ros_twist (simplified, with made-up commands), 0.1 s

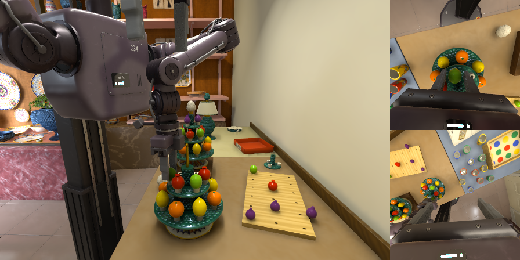R 393 -206 1352, 0 0 -100, 0 -100 0, 110. L 277 -26 1029, 0 0 -100, -8 100 0, 41. Base. Camera 562 -474 1290, -39 89 -25, 92 40 -2

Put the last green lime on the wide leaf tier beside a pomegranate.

right_twist: {linear: {x: 0.000, y: 0.000, z: 0.000}, angular: {x: 0.00, y: 0.00, z: 0.00}}
right_gripper: {position: 0.110}
left_twist: {linear: {x: 0.002, y: 0.069, z: 0.175}, angular: {x: 0.02, y: 0.02, z: -0.27}}
left_gripper: {position: 0.041}
cmd_vel: {linear: {x: 0.000, y: 0.000}, angular: {z: 0.00}}
